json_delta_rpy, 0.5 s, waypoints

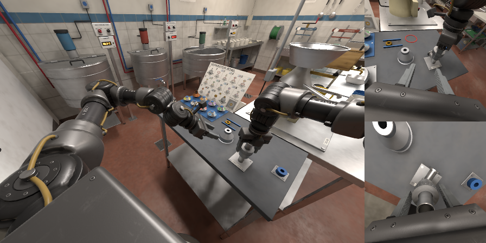R 582 -15 99, 0 0 -100, 47 -88 0, 68. L 523 140 178, 55 -61 -57, -74 -67 1, 49. Base. Camera 121 47 571, 64 42 -65, 55 -84 0

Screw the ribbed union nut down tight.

{"right": {"position": {"x": -0.1, "y": -0.1, "z": 1.2}, "rotation": {"roll": 0.0, "pitch": 0.0, "yaw": 57.4}}, "left": {"position": {"x": -0.2, "y": -0.2, "z": 0.2}}}
